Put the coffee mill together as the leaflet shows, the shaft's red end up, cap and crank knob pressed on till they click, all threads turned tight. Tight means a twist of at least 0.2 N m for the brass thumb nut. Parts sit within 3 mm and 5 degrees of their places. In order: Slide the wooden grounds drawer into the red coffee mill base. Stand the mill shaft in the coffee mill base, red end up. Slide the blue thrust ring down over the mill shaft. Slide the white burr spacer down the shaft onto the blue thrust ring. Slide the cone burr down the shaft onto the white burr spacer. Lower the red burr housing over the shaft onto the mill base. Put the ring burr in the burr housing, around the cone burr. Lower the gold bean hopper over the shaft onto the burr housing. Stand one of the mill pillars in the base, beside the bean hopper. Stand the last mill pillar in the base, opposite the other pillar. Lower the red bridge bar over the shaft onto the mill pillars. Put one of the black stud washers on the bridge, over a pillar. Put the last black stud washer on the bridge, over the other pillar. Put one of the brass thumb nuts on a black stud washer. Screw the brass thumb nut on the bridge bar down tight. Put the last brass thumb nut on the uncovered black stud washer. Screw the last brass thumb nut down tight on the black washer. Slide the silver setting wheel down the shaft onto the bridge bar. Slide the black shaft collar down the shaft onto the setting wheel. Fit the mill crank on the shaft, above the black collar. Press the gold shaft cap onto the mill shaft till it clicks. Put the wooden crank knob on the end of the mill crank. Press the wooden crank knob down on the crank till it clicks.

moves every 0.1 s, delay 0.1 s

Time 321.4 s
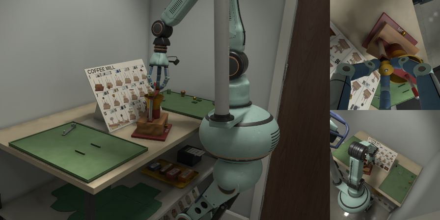C519 R495591607496598483474482405020t500483646i517509647m485509646e553467594

R500499499498549491500
R500499499498550491500m524486484
R500499499498550491500
R500499499498550491500
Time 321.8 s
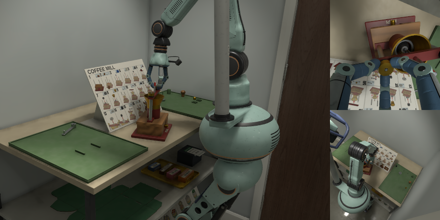C519 R495591607496599483415488449019t500483646i517508647m486508645e553467594

R500499499498550491500
R500499499498550491500i470486480m523488486
R500499499498550492500
R499499499498550492500
